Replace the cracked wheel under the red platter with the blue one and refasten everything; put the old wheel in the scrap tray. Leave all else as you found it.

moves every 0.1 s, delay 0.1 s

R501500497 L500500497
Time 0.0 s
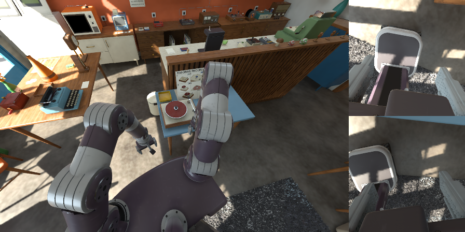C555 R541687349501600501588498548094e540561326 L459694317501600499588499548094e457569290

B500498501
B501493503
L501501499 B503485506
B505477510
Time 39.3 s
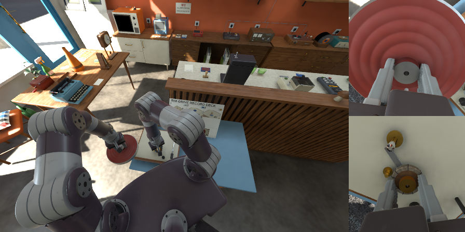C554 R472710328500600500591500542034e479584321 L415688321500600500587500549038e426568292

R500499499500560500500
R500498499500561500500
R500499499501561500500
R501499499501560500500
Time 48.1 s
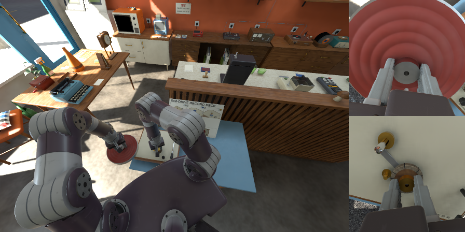C554 R472711327500600500589500546023e479584321 L415688321500600500587500549038e426568292

R499499501500439501500
R499499500500439501500
R499499500500439501500
R499499500500440501500
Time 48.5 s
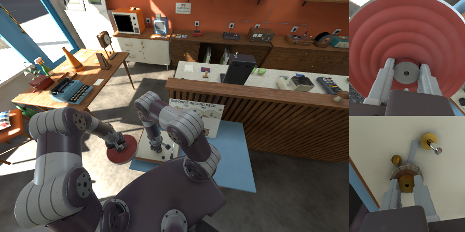C554 R472711327500600499520500598023e478584322 L415688321500600500587500549038e426568291

R499499500500439501504
R499499499500440501500
R499499499500440501500
R499499499500439501500
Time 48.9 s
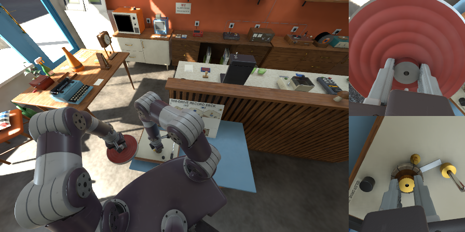C554 R472711327500600500436501577023e479584322 L415688321500600500587500549038e426568291

R499499499500439501500
R499498499500440501500
R500498498500446501500
R500498498500455501500
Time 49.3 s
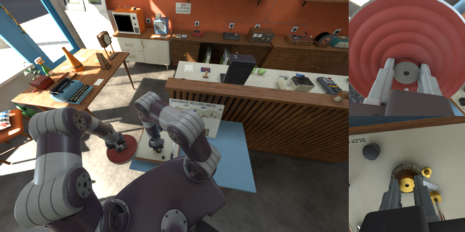C554 R472711328500600500400500499023e479584321 L415688321500600500587500549038e426568291

R500497498500473500500
R500496499500490500500
hold
R501499499
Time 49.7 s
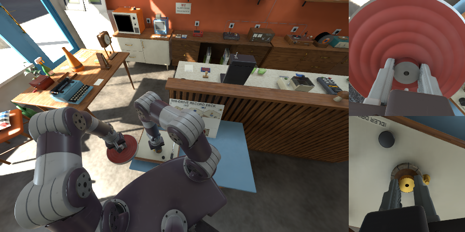C554 R472710328500600500406500466023e479583321 L415688321500600500587500549038e426568291

hold
hold
R501493499500501500500
R502487501500503500500
R504486506500510500500
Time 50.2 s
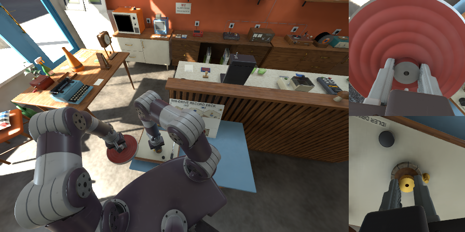C554 R472708328500600500406500467023e479582321 L415688321500600500587500549038e426568291

R506490513500519500500
R508497520500529500500
R510502525500537500500
R511506526500538500500
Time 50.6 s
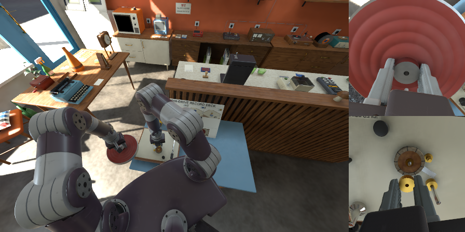C554 R474705334500600500400500500023e480578327 L415688321500600500587500549038e426568292

R510508524501534499500
R507514517501525499500
R503518509501515500500
R501516503
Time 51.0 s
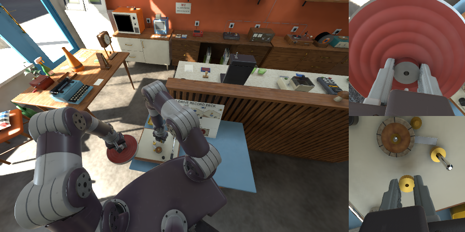C554 R478710343500600499409501542023e483583336 L415688321500600500587500549038e426568291

R501511500
R501507499
R501503499500500500500
R501501499
